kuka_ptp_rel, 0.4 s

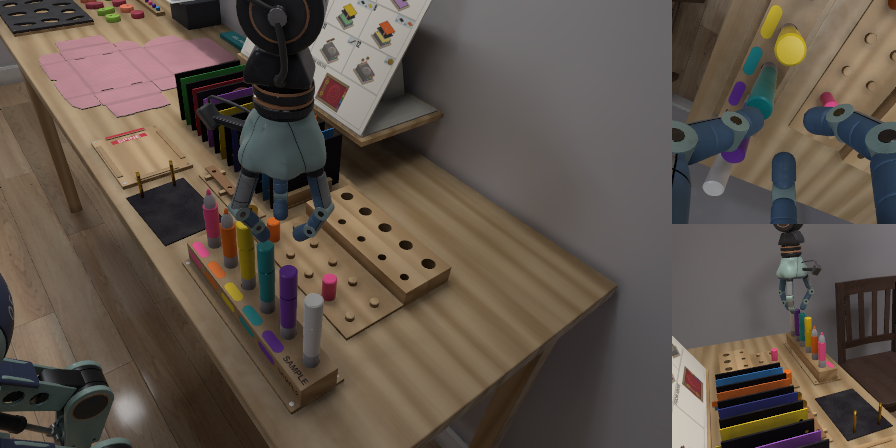R joints 33 16 106 6 52 -40, 368 -246 170, -2 1 -100, 100 5 -2, 32, tips 0 -24 147, 21 12 147, -21 12 146. Torso joints 245. Base. Camera 149 -650 559, 45 62 -64, 83 -55 6

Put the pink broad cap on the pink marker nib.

PTP_REL {A1 -4.10, A2 10.26, A3 -8.24, A4 -0.46, A5 -3.12, A6 4.18}
GRIP(32.3)
